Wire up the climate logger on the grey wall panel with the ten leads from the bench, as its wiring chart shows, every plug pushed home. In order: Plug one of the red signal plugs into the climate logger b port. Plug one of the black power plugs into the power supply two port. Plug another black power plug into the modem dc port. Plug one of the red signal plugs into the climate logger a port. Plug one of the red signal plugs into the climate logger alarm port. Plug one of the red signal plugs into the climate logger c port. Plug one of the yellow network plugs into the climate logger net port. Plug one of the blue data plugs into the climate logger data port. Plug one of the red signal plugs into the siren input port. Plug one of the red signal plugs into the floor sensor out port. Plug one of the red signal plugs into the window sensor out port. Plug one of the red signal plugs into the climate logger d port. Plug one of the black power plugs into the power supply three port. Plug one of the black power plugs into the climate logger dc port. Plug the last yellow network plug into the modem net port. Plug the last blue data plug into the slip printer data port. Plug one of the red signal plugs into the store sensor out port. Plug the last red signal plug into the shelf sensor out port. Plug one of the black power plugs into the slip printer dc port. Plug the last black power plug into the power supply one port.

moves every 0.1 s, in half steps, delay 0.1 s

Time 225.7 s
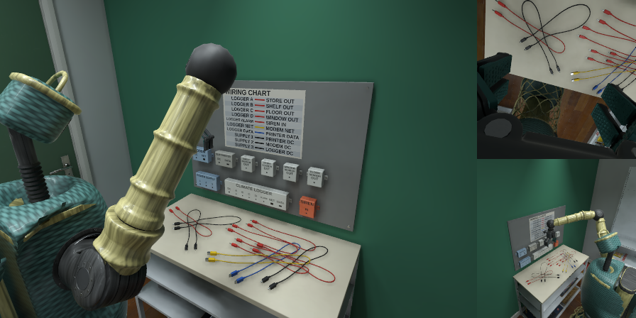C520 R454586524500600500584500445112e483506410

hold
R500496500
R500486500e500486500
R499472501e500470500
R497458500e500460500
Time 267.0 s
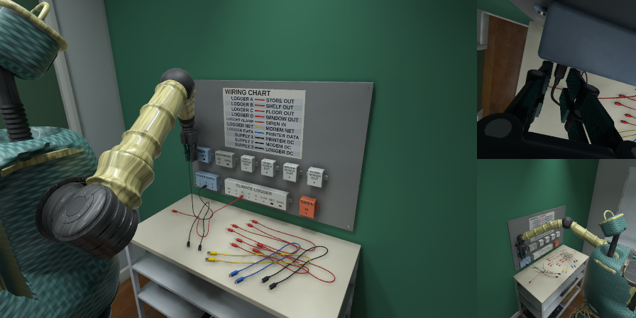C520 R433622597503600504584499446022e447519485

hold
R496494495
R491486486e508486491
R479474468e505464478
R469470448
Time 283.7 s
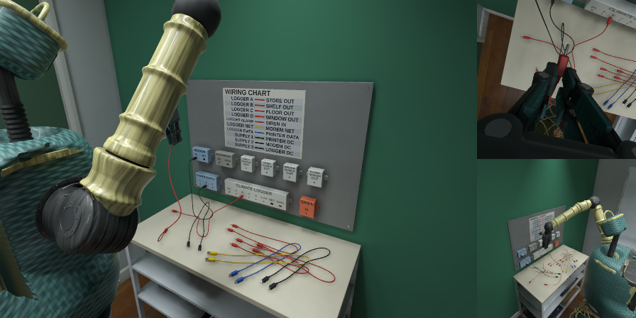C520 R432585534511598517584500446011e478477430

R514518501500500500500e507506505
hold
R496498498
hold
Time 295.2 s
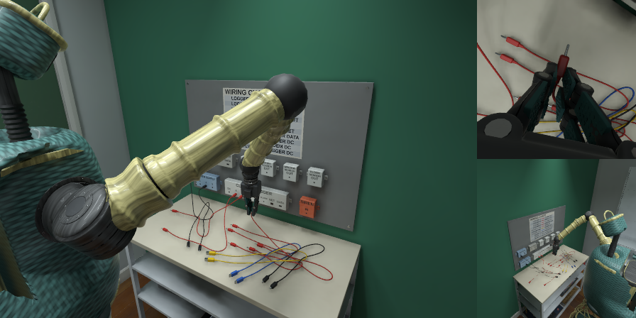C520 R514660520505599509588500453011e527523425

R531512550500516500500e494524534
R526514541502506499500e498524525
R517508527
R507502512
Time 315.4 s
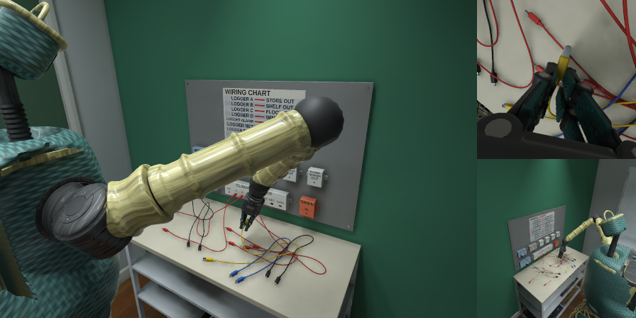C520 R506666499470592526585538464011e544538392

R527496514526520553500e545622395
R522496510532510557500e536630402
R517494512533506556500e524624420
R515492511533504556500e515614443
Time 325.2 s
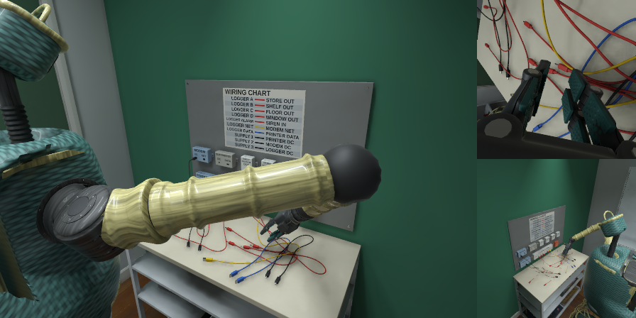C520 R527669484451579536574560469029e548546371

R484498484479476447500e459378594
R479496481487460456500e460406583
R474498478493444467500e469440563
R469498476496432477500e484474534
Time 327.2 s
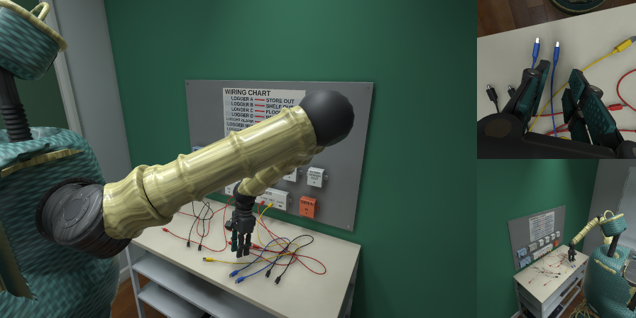C520 R496670459490599492444501583029e542531386

R489558499501484502500e510534536
R494550502501494502500
R496532501
R498514501
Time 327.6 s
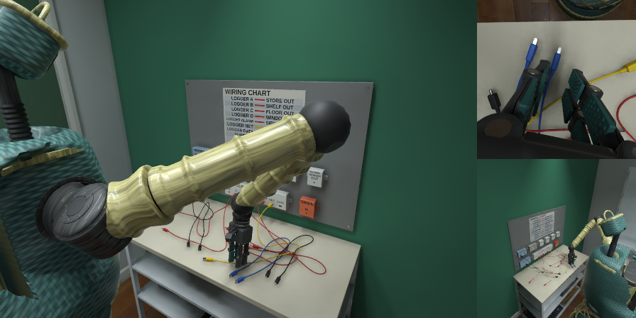C520 R495681459489599492438500578029e544536392

hold
hold
R502508496500500500493
R505520493500502500490
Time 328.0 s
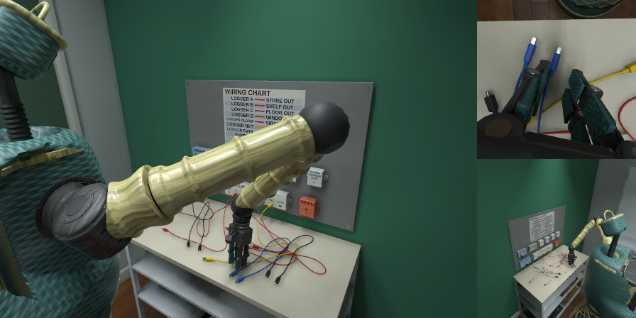C520 R495682458489599492438500578028e544537393

R505530493
R503534495e505522512
R500528497e505520509
R500516500
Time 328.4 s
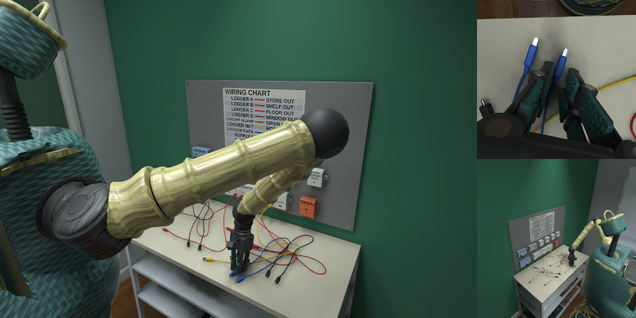C520 R496689457489599492438500579019e545541395

R500506500
hold
hold
R500504500500500500491
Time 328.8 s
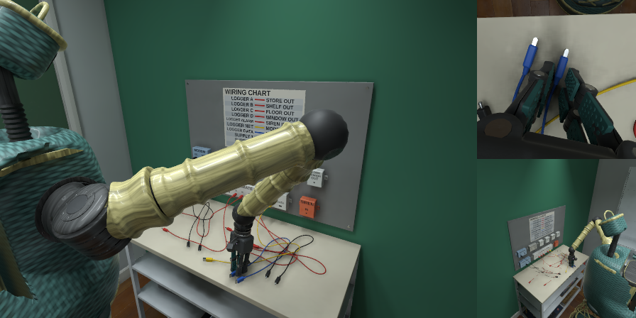C520 R496689457490599492438500579019e545541395

R500504500500500500491
R500504500500500500491
R498502501500500500490
hold
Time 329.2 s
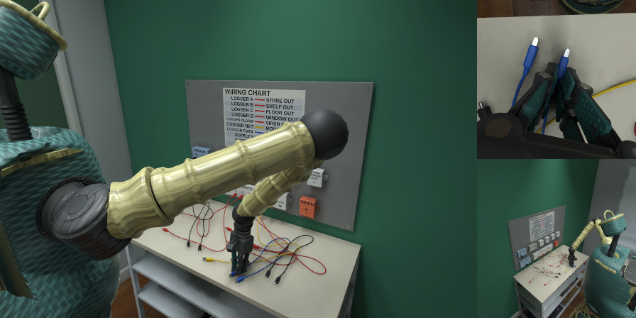C520 R496689457490599492439500579009e545541396

hold
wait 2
R498492501
R498478501
R500450500e497474466
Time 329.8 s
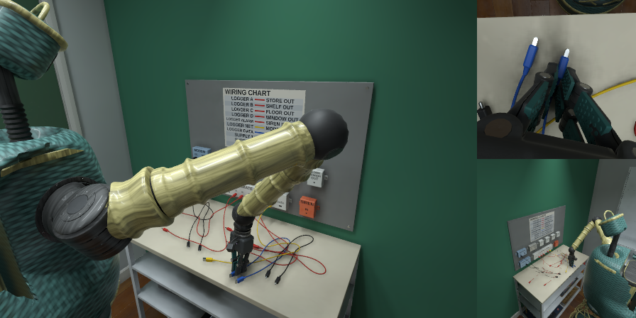C520 R496688457490599492439500579009e544540394

R500426500500502500500
R502422506497514500500
R507432512496530498500
R516456523495550497500e491474486
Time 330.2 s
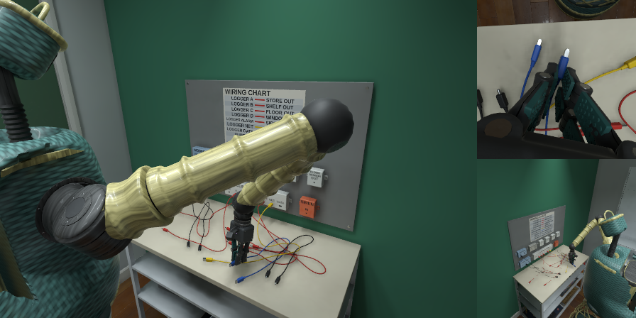C520 R497673458490599493445500583009e542531386

R522478529492566496500e494486508
R523492530490574498500e492488522
R525496534492578496500e492488525
R525496534492578496500e492490522
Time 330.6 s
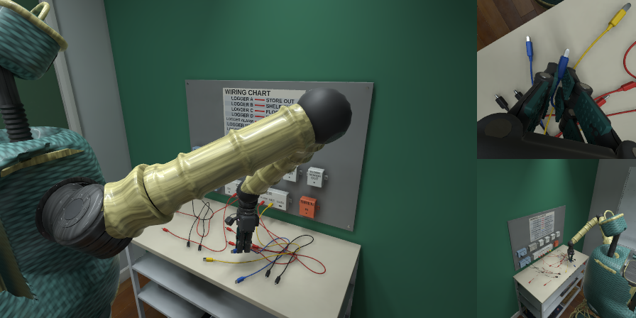C520 R502669464488599492492507599009e541528389

R524496532492578499500e492492522
R524496532490578501500e494494521
R524496532491578502500
R524496532493578504500
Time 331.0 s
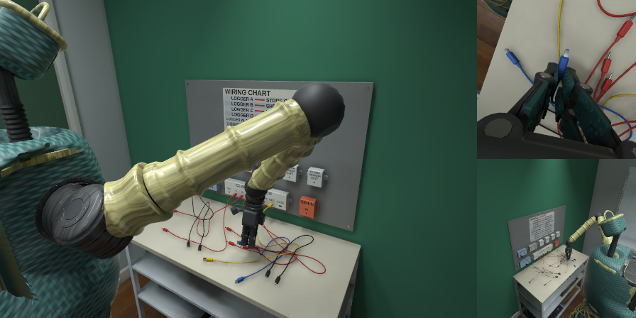C520 R507668471484598493549514586009e539526393

R523496533494578505500
R523496533492578506500e498498507
R525496534494576508500e500500503
R524496532496576508500e498498501
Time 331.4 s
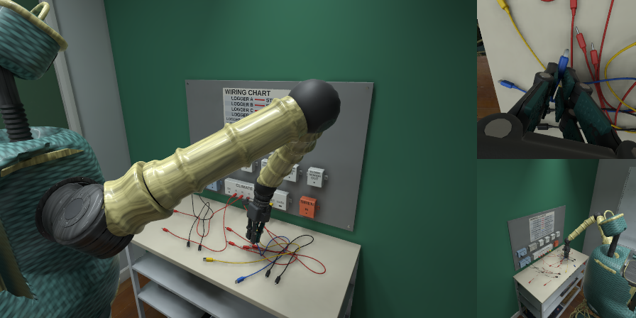C520 R512667479477597499588521543009e539526396

R524496532496578508500e497494503
R523496533498578510500e495492504
R523494533500574513500e499496496
R523494533505562522500e520532462
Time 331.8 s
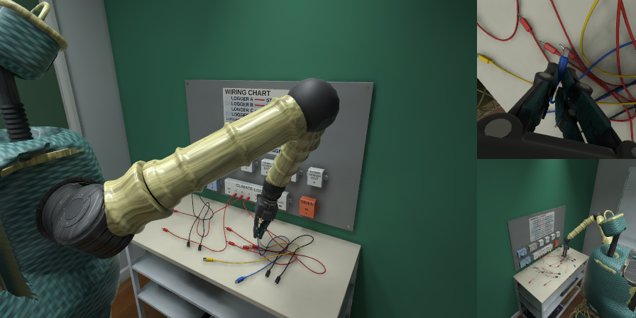C520 R518666486473596511595528487009e538524396

R520494530511548535500e543574427
R518498524521530553500e555614410
R516496523530516567500e550628414
R515494524535510570500e540630435
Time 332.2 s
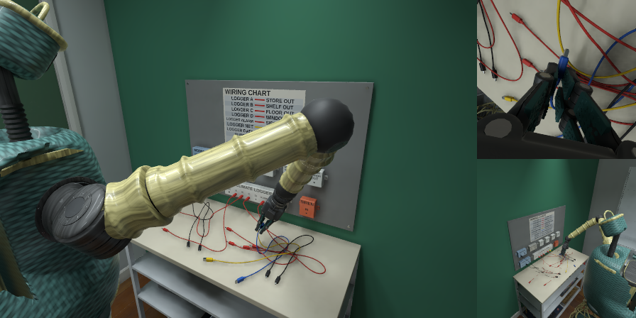C520 R522666492451582530574557464009e547544381

R513490525539508569500e527616464
R512490524540508570500e519606497
R515492524542508569500e512596527
R520494530540508560500e507594536
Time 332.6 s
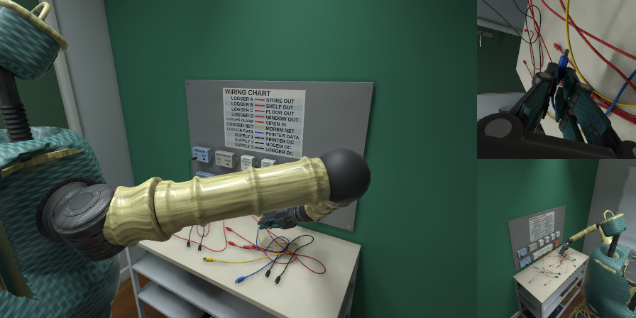C520 R525664498422538550532593480009e552566380

R524498538533506548500
R530502545521504532500
R533506556513504515500
R534510560505502506500
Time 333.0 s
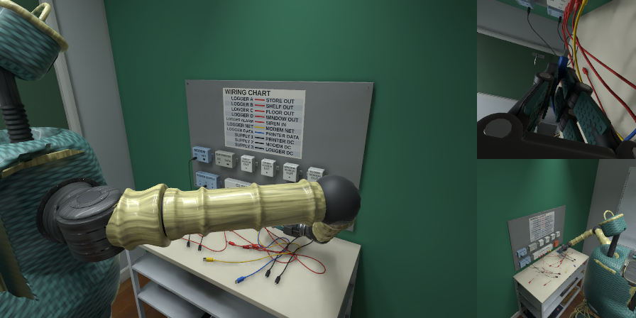C520 R532664506418502557502600499009e551581391

R532510560
R526508546
R516506531
R507502515
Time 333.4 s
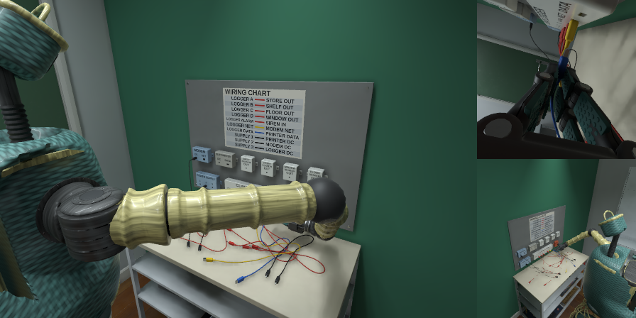C520 R539666517418500558500600500009e549586402

R499500506502500499500
hold
hold
R508498509500510500500
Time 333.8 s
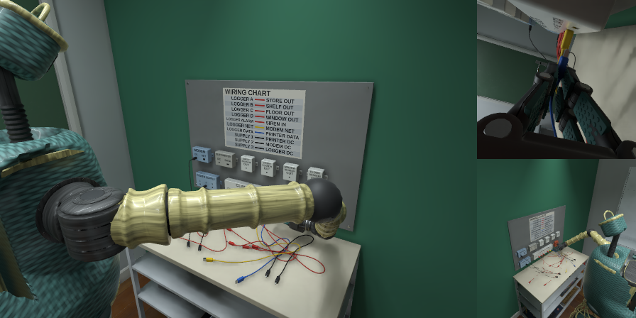C520 R539666519418500558501600500009e549587403

R515498518500518500500
R515498521500514500500
R512498521500508500500
R511500519
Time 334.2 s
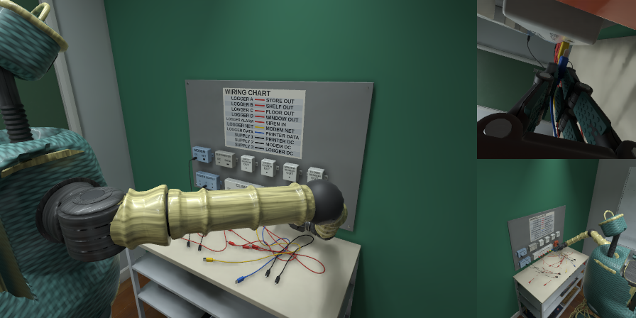C520 R542666522424500565500600500009e549587402

R508500516
hold
hold
R501500504
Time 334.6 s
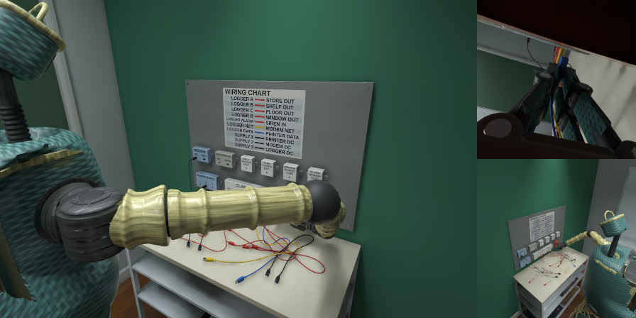C520 R543666523423500564500600500009e548588404

R496500495
R498500494
R502498499
R505496506
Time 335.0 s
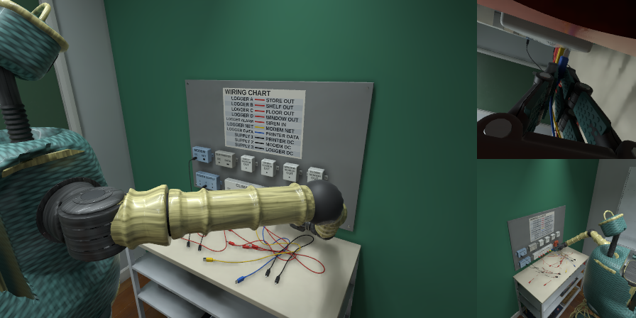C520 R543666523425500566500600500009e549588402

R506498510
R505498509
R504498507
hold
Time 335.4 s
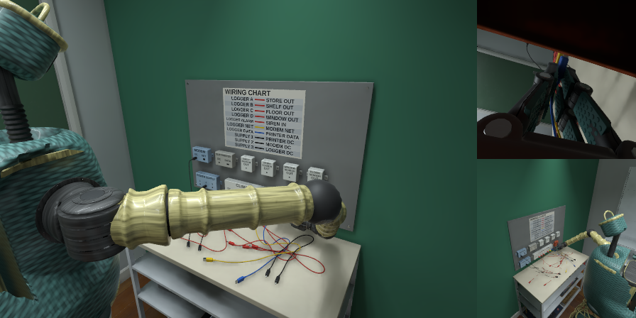C520 R544666524424500565500600500009e549588403

hold
R506498513500504500500
R511500522500506500500
R511500522500506500500
hold
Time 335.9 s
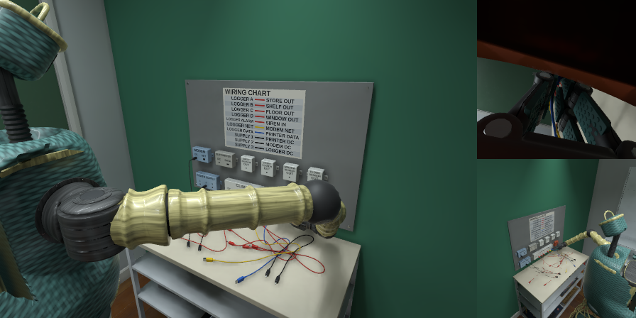C520 R544666525425500566500600500009e548589404

R505500509500502500500
R500500500500500500500
R499500498
hold
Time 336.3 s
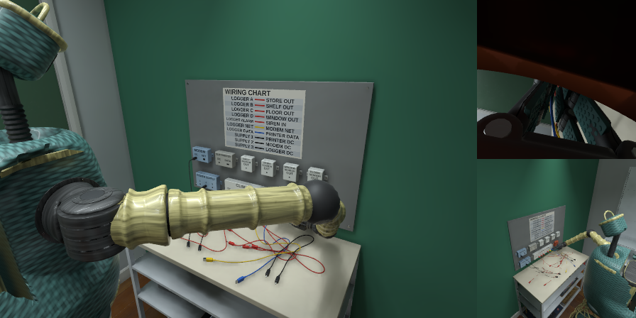C520 R544666525424500565500600500009e548589404

hold
R498500501500500500511
hold
hold
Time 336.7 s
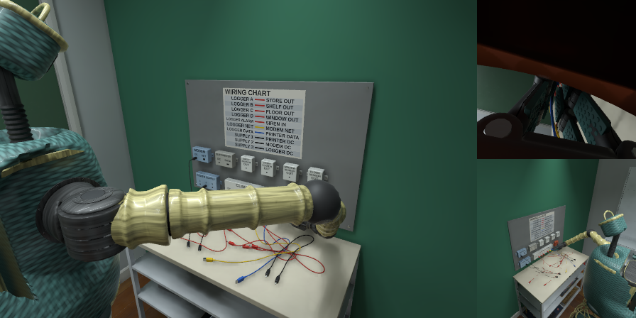C520 R544666525424500566500600501018e548589404

hold
hold
hold
R501498492
R505498481500500500503
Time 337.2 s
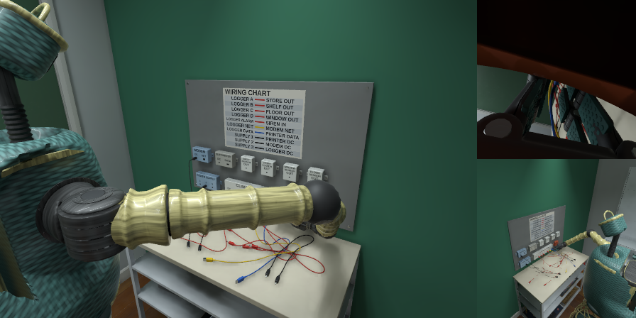C520 R545666524424500566500600500020e549589403

R513498463500500500503
R520500446500500500504
R529500432
R527498420
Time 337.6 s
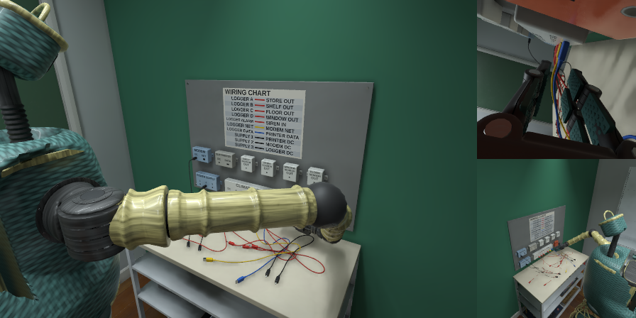C520 R549667513425500566500600500027e550587395

R508498410
R485500401499498498500
R465500405495498491500
R455500418490496482500
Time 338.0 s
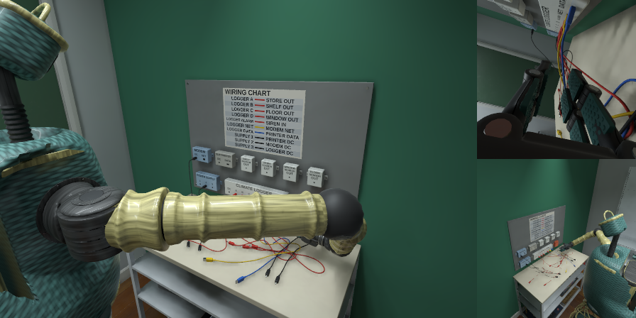C520 R547667493425503566503600499027e553582376

R458500449481494471500e499450430
R466502479474494459500
R472502495470492452500
R476502502469492450500
